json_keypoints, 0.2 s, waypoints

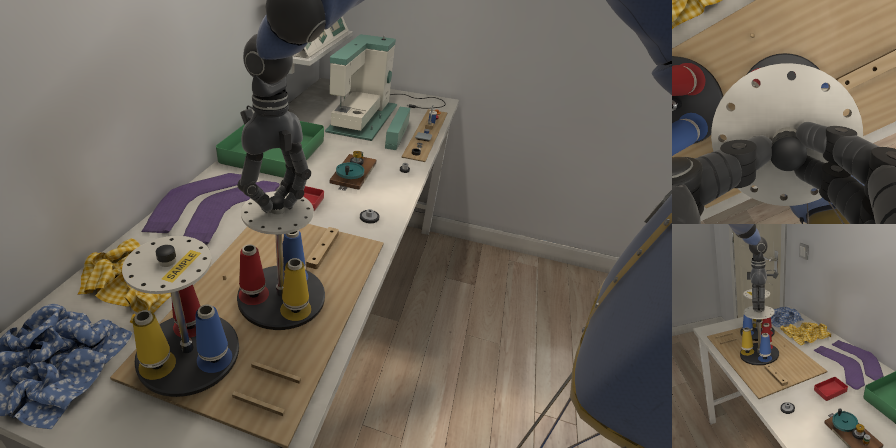R 737 132 1020, 0 0 -100, -27 -96 0, 17, tips 0 -20 176, 15 19 178, -15 20 178. Base. Camera 223 684 1503, 45 -67 -58, -81 -58 4
{"arm": {"points": [737.4, 132.4, 1140.2, 742.3, 149.5, 1020.2, 732.5, 114.2, 1020.3], "thumb": [0.0, -19.8, 176.1], "index": [15.2, 19.1, 177.5], "middle": [-15.2, 19.6, 177.8]}, "base": [0.0, 0.0, 0.000]}

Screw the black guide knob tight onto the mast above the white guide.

{"arm": {"points": [738.8, 131.6, 1142.1, 748.8, 135.5, 1022.0, 728.4, 125.9, 1022.1], "thumb": [0.0, -5.2, 170.0], "index": [15.2, 9.1, 173.5], "middle": [-15.2, 8.8, 174.8]}, "base": [-0.6, -0.2, 0.000]}
